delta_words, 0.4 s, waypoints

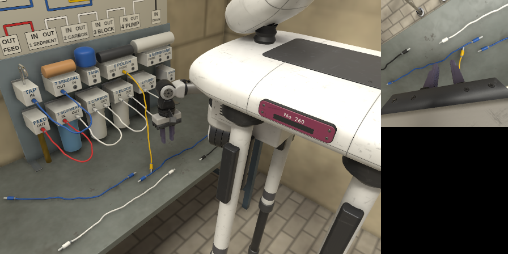R -74 700 967, 2 100 -3, -83 0 -56, 28. Base. Camera 855, 2 55 83, 100 -3 0

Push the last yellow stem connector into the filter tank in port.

R left 62 down 80 near 33 tipaway 3 cw 27 tipleft 1
